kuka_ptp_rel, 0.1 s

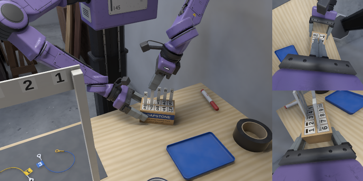R joints 86 56 42 115 -67 26 127, 455 -126 35, 56 66 -50, 77 -64 0, 82. L joints 108 -5 54 68 -15 -70 119, 480 -113 163, -22 -26 -94, -77 64 0, 4. Torso joints 822. Camera 946 -494 588, -67 44 -60, 54 84 2

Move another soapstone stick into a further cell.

R: PTP_REL {A1 0.06, A2 0.06, A3 -0.02, A4 0.07, A5 0.02, A6 -0.03, A7 -0.02}
R: GRIP(76.6)
L: PTP_REL {A1 -1.14, A2 -0.25, A3 -0.24, A4 -0.53, A5 -0.80, A6 0.64, A7 -0.35}
L: GRIP(0.3)
